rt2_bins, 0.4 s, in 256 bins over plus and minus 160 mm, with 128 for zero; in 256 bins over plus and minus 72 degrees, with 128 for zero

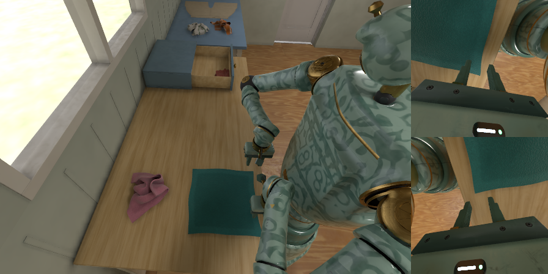R 243 -108 68, 1 1 -100, 100 4 1, 38. L 238 117 67, 1 0 -100, -100 -3 -1, 38. Base. Camera 443 370 813, 2 -63 -77, -100 -6 2

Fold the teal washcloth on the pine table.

0 128 128 128 128 128 128 166 128 128 128 128 128 128 168 127 155 128
